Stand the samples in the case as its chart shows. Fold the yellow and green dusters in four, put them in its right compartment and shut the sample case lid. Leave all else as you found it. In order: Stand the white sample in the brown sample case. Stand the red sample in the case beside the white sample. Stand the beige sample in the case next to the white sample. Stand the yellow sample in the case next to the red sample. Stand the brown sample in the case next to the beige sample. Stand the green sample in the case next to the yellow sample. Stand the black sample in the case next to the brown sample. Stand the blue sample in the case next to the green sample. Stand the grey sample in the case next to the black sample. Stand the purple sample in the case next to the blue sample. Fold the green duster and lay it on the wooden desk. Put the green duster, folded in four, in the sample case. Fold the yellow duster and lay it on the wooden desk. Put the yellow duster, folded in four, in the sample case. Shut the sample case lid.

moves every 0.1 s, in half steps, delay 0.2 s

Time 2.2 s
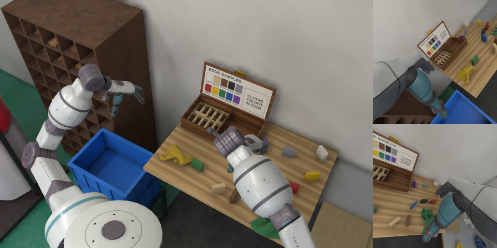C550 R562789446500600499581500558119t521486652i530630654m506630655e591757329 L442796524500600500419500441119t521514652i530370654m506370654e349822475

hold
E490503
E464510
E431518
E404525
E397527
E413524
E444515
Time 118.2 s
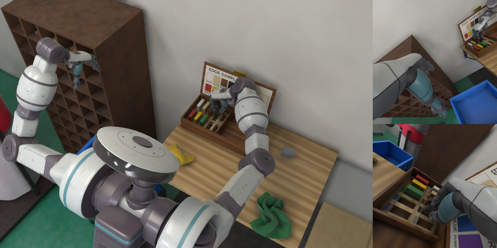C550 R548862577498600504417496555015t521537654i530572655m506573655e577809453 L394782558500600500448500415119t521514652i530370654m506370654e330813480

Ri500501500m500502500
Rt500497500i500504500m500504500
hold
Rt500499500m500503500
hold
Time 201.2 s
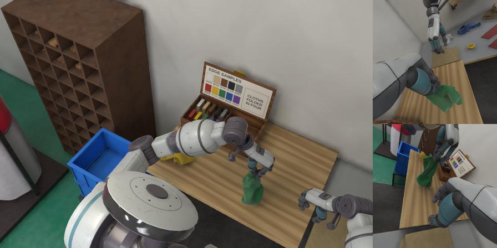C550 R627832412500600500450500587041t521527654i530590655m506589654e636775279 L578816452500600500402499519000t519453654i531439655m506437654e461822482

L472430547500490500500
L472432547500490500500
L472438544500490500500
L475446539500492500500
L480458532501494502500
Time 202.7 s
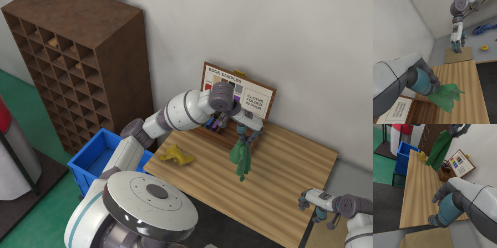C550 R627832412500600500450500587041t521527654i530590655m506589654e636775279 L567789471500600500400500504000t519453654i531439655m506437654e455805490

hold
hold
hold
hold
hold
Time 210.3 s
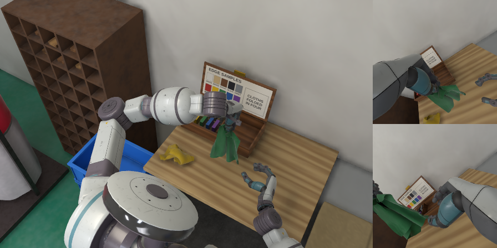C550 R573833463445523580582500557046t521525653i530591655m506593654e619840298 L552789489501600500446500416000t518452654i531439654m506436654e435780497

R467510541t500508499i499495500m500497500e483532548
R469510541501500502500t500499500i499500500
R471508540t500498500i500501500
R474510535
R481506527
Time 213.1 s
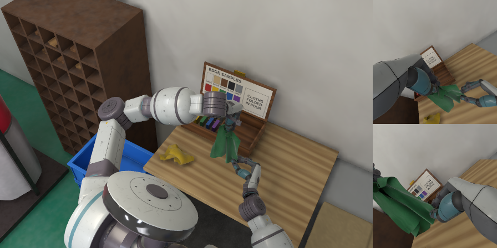C550 R562837478443521580581500558001t522544653i530563655m506568655e611853315 L552789489501600500446500416000t518452654i531439654m506436654e435780497

Rt500507500m500495500
Rt500508499
Rt501515495i499489496m500496498
Rt503527489i498481492m501491495
Rt505536484i498475488m501488493
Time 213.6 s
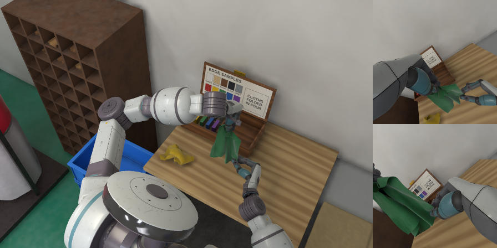C550 R562837478443521580581500558000t521547655i530565656m506562655e611853315 L552789489501600500446500416000t518452654i531439654m506436654e435780497

hold
Rt506535485i501475489
hold
hold
hold
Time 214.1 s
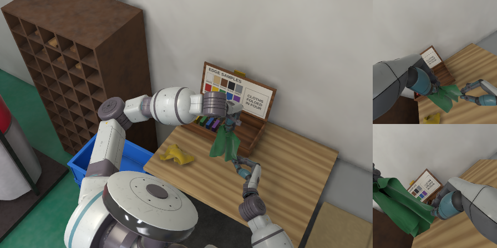C550 R562837478443521580581500558000t520548654i530562655m505561654e611853315 L552789489501600500446500416000t518452654i531439654m506436654e435780497

Ri498478490
hold
hold
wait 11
R503494500497498497500 L498500501
R506488498495496494500 L497502503500502500500
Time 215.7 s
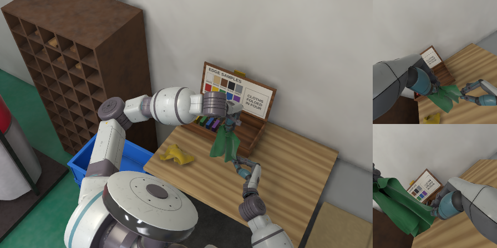C550 R562837478443521580581500558000t520548654i531561654m505560654e611853315 L552789489501600500446500416000t518452654i531439654m506436654e435780497

R510482497493494488500e549444508 L494502505500504500500
R513480494489492483500e557428509 L490504506500506500500
R517472496486490480500 L488504507500508500500
R516466494483490480500 L486506509500508500500
R516468494482490479500 L486508509500508500500
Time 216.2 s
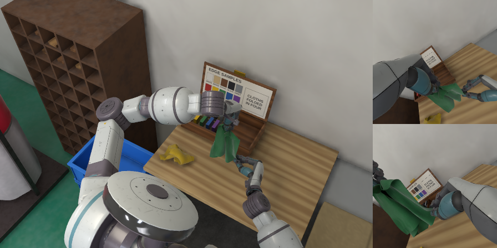C550 R564833477442533575578496563000t520548654i531561654m505560654e622839317 L550789490500600500443500418000t518452654i531439654m506436654e432780497

R515468496482488476500 L485508510500508500500
R515468496482488476500 L486506509500508500500
R513466497484488477500 L486508509500508500500
R513466497484488477500 L486508509500508500500
R512464498484488477500e529426525 L488508507500508500500
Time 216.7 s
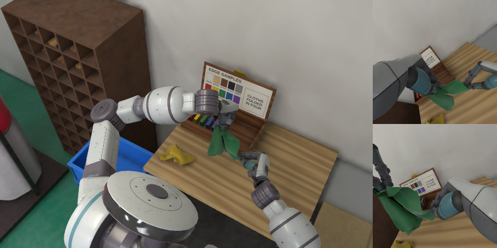C550 R568826475444554563571491570000t520548654i531561654m505560654e633820321 L547791492500600500437500422000t518452654i531439654m506436654e427782496

R510464499482488479500e526428528 L488506507500510500500
R507466499482490479500e520436530 L486508509500510500500
R506466500484488477500 L486508509500508500500
R504464502484488477500 L488510507500508500500
R505464503484488477500 L490510506499508498500
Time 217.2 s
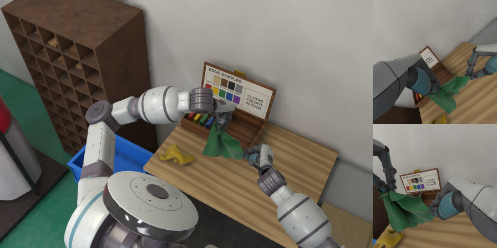C550 R571818474451572549561489578000t520549654i531561654m505560654e639804328 L543793494500600500431500428000t518452654i531439654m506436654e421784496

R505464503484490477500 L488510507499508498500
R503466503482490476500 L486510509500508500500
R500466503482490476500 L488508507500510500500
R500464506484488477500 L490510506500510500500
R500464506482490479500 L488510507500508500500
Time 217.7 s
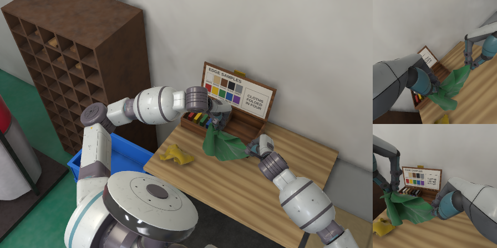C550 R572810474463587534551489585000t520549654i531561654m505560654e641793338 L540796496500600500426500433000t518452654i531439654m506436654e416786495

R498464507482490479500 L490512506500508500500
R498464507484490477500e496448548 L490510506500508500500
R498464507484488477500 L491512508500508500500
R498464507484488477500 L489510509500508500500
R497468505484488477500 L490514506500508500500
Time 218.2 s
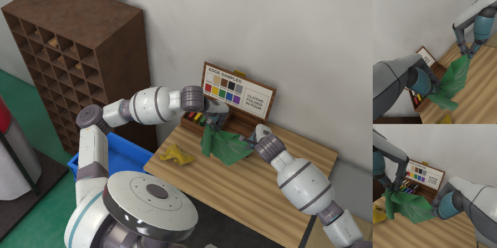C550 R573802475478596518541493591000t520549654i531561654m505560654e640781349 L538798498500600500421500439000t518452654i531439654m506436654e411787494

R497466505484490477500 L490512506500508500500
R497466505485490479500 L491512505500508500500
R497472505486492480500 L491510505500508500500
R500480503490494485500 L494508505
R498484501493496488500 L495506504500504500500
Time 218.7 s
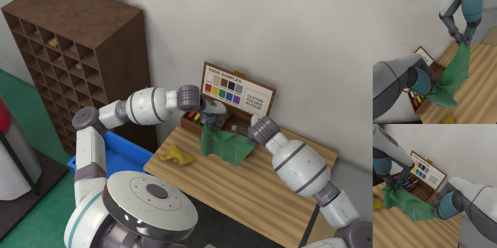C550 R573795476493600505533498595000t520549654i531561654m505560654e638773359 L536801499500600500417500444000t518452654i531439654m506436654e408789493

hold
R503496500497498497500
hold
hold
R500500500m502490495
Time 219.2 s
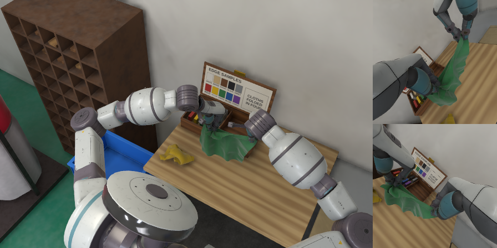C550 R573792476500600500530500595000t520549654i531561654m505560654e636768364 L535802500500600500416500446000t518452654i531439654m506436654e406790492

hold
hold
hold
R500496500 L502504499
R500494500 L506508495t506472489i498514494m500505497
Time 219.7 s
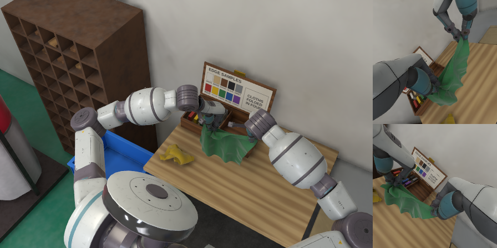C550 R573792476500600500530500595000t520549654i531561654m507561654e636768364 L535802500500600500416500446000t518452654i531439654m506436654e406790492

R500490500 L512514493t504497497i499493500m500489500
R500486500 L515516490t503519499i499476501m500480500e510502502
R500482500 L518518490t503525501i499472501m500474501
R499480498 L520518486t502528500i498477499m500481500
R499480498 L521522485t500514500i499486499m500489500
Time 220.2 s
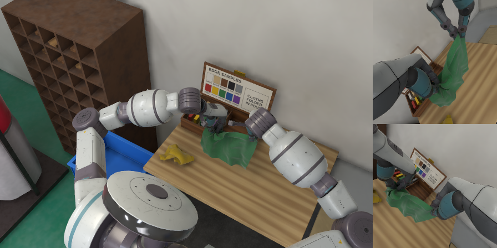C550 R573790476500600500530500595000t520549654i531561654m507561654e636767364 L537805498499600500416500446014t521459653i530426655m506422654e408790492

R500480500 L521522485t500504499i500494499
R500482500e500484500 L521518488
R500484500 L517516489t500499500
R500488500 L514512491
R500490500 L510508494
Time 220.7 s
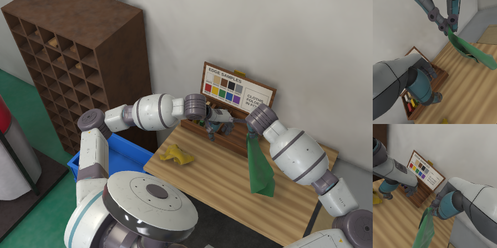C550 R573785476500600500530500595000t520549654i531561654m507561654e635764364 L543810495499600500416500446050t522477653i530406654m506407655e413793493

hold
R500498500
hold
hold
hold
